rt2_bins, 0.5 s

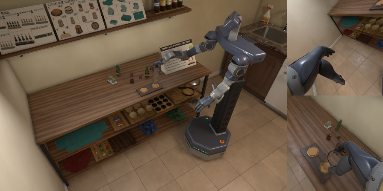R 586 -264 192, 19 17 -97, 65 -76 -1, 52, tips 15 13 124, 24 79 125, 7 80 126, -10 43 56, -22 42 51. L 380 312 193, 0 -4 -100, -100 4 -1, 96, tips 15 12 123, 21 -106 124, 4 -106 125, -13 -107 122, -28 -104 102. Base. Camera 1064 1273 1328, -16 -73 -67, -97 25 -3

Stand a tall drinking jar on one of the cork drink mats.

0 129 128 128 128 128 128 156 128 128 128 128 128 128 128 128 128 128 128 128 128 128 128 128 128 128 128 128 128 0 128 128 128 128 128 128 128 128 128 128 128 128 128 128 128 128 128 128
